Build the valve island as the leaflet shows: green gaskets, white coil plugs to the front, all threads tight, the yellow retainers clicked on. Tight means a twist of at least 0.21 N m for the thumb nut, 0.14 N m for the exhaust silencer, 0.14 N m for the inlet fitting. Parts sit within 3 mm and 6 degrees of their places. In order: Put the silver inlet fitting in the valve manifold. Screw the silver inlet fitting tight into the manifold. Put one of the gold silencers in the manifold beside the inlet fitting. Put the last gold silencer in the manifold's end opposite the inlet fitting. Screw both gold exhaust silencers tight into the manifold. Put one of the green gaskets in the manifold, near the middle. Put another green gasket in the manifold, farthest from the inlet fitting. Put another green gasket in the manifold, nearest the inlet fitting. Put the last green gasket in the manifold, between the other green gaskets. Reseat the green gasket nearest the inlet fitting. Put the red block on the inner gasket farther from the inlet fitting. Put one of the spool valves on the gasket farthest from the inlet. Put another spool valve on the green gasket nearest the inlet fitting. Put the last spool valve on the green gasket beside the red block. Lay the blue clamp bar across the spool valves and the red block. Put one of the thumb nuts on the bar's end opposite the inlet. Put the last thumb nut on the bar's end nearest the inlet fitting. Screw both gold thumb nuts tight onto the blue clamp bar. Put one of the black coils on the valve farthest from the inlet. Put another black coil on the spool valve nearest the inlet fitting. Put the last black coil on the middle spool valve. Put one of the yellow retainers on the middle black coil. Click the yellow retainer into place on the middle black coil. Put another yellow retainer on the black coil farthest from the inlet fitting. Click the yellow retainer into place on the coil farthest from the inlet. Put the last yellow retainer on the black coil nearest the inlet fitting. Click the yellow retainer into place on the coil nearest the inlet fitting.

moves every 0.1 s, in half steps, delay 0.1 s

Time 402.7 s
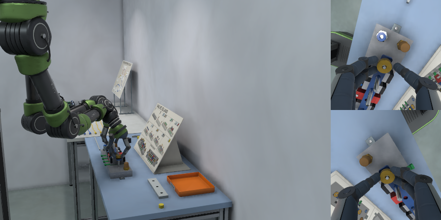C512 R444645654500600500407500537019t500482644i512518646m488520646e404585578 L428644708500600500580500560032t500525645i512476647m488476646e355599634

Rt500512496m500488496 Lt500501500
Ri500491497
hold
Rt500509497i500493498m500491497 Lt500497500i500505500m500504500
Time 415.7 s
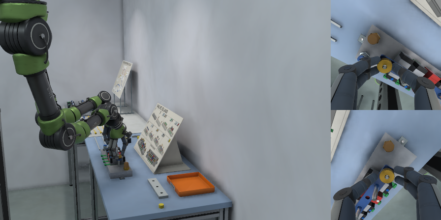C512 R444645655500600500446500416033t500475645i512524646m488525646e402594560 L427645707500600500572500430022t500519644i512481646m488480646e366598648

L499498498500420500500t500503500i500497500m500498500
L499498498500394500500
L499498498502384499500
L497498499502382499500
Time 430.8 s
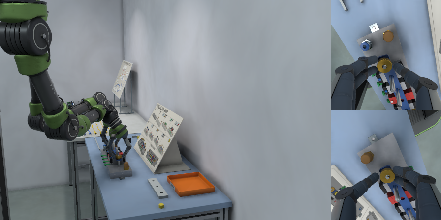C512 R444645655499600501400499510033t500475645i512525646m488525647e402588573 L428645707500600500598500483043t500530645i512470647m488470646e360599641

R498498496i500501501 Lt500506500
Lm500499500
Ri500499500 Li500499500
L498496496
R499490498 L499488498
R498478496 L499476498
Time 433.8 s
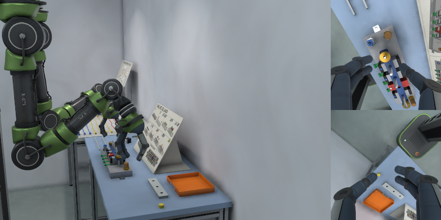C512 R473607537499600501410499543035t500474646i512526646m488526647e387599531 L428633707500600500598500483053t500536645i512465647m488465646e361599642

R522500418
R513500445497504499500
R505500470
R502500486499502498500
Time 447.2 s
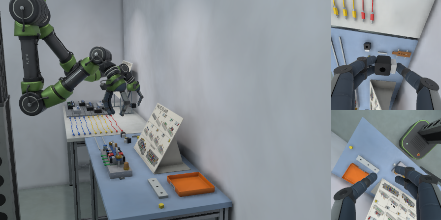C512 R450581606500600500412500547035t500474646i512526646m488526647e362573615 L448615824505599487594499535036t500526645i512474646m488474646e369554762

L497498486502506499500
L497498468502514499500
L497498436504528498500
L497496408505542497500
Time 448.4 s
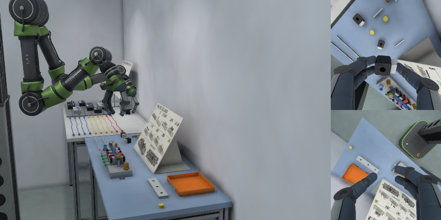C512 R450581606500600500412500547035t500474646i512526646m488526647e362573615 L445615766500600496583498445036t500526645i512474646m488474646e356568735

L493500329504580503500
L493500329502580504500
L493498329502580504500
L493498329501580506500
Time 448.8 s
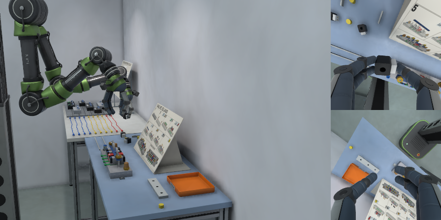C512 R450581605500600500412500547035t500474646i512526646m488526647e362573615 L444615737497600500548501412036t500526645i512474646m488474646e355570728

L493498329501580506500
L494500331501580506500
L496500330499580507500
L496502330500580509500
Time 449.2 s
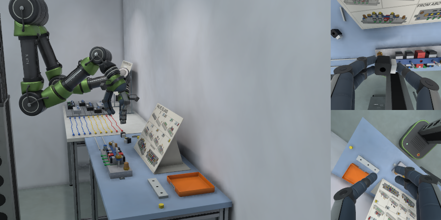C512 R450581605500600500412500547035t500474646i512526646m488526647e362573615 L442615707494600504501504400036t500527645i512474646m488474646e359569721

L493510329498580510500
L494524331498578510500
L494544344498572510500
L495558364498562510500
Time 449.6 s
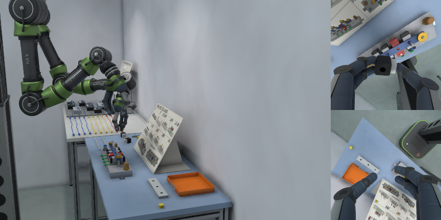C512 R450581605500600500412500547035t500474646i512526646m488526647e362573615 L441619678491599508456503410036t500527645i512474646m488474646e370564711

L494564398499548507500
L495558431497532504500
L496546464498518501500
L497530486
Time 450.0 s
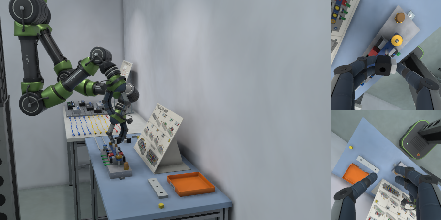C512 R450581605500600500412500547035t500474646i512526646m488526647e362573615 L440630664489599510436501423036t500527645i512474646m488474646e378558703

hold
L498504501
hold
hold
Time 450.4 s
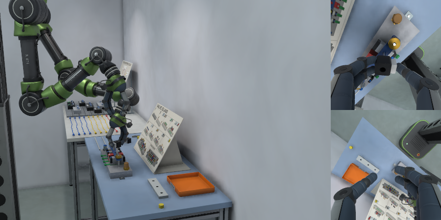C512 R450581605500600500412500547035t500474646i512526646m488526647e362573615 L440632663489599509435500424036t500527645i512474646m488474646e379558702

hold
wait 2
L496500504
hold
L497500504
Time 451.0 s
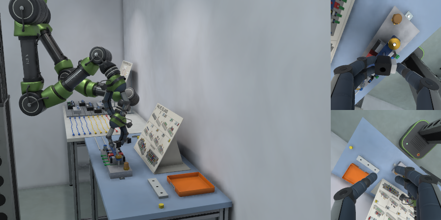C512 R450581605500600500412500547035t500474646i512526646m488526647e362573615 L440632664490599509435500424036t500527645i512474646m488474646e378558702

L499498503
hold
hold
hold
L496500500
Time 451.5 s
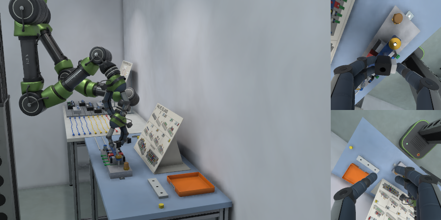C512 R450581605500600500412500547035t500474646i512526646m488526647e362573615 L440632664490599509435500424036t500527645i512474646m488474646e379558702

L494502501500502500500
L494504501
L494506501
L496506500
L498506501
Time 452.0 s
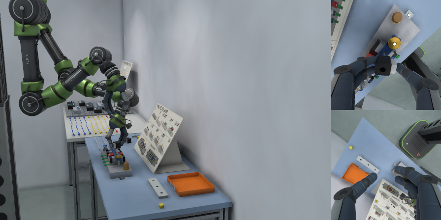C512 R450581605500600500412500547035t500474646i512526646m488526647e362573615 L440633664489599510435500424036t500527645i512474646m488474646e379558702

L498506501
L498508501
L496508502500502500500
L496508502500508500500
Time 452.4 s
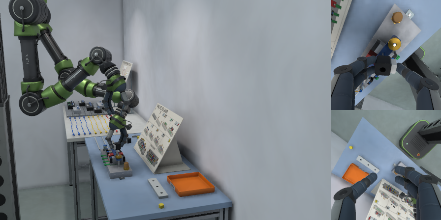C512 R450581605500600500412500547035t500474646i512526646m488526647e362573615 L440635664489599510435500424036t500527645i512474646m488474646e379557702

L496508502499520498500
L496510502500532500500
L496510502500540500500
L496512502500542500500
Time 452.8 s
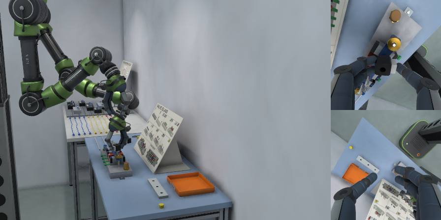C512 R450581605500600500412500547035t500474646i512526646m488526647e362573615 L440637664491599511425500433036t500527645i512474646m488474646e382555700

L495512503500542500500
L495512503500542500500
L495512503500542500500
L495512503500540500500
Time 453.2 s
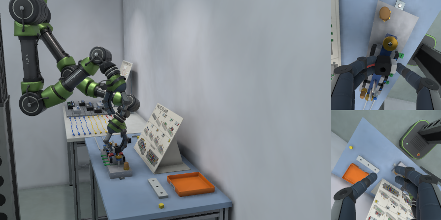C512 R450581605500600500412500547035t500474646i512526646m488526647e362573615 L439639664494599513411500455036t500527645i512474646m488474646e385552697

L496512502500530500500
L496512502500518500500
L498510501
L496508502
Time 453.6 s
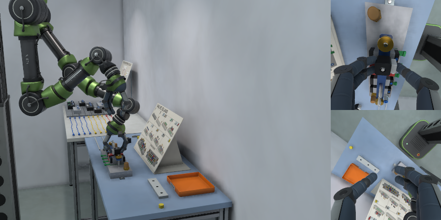C512 R450581605500600500412500547035t500474646i512526646m488526647e362573615 L439642664496599513404500470036t500527645i512474646m488474646e387550695

L498506501
L496506502
L498504501
hold
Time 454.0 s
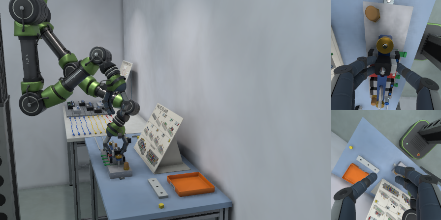C512 R450581605500600500412500547035t500474646i512526646m488526647e362573615 L439643664496599514404500471036t500527645i512474646m488474646e388549694

L496502502
hold
hold
L498498501
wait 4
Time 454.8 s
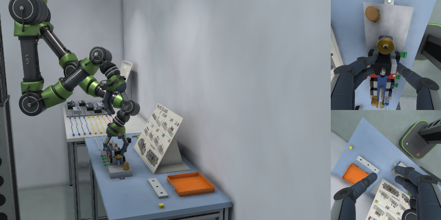C512 R450581605500600500412500547035t500474646i512526646m488526647e362573615 L439643664496599513404500471036t500527645i512474646m488474646e389548694

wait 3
Lt500486496i500512497
Lt500493499i500506499m500506499
L496500502t500501500i500499500m500499500
Lt500502500i500498500m500498500
L495502503t500503500i500497500m500497500
Lt500503500i500497500m500497500
Lt500506500i500494500m500494500
Lt500506500
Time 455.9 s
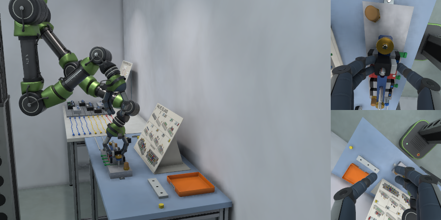C512 R450581605500600500412500547035t500474646i512526646m488526647e362573615 L439644664496599514404500471043t500530645i512470647m488470646e389549694

hold
hold
hold
L498492501498500496500i500499500m500499500
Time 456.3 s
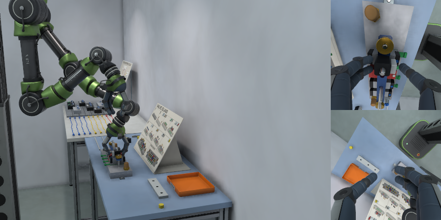C512 R450581605500600500412500547035t500474646i512526646m488526647e362573615 L439644664496599514404500471052t500536645i512466647m488466646e389549694

L498486501497500495500
L496476502494500487500
L495468503490500480500
L492460506485500470500
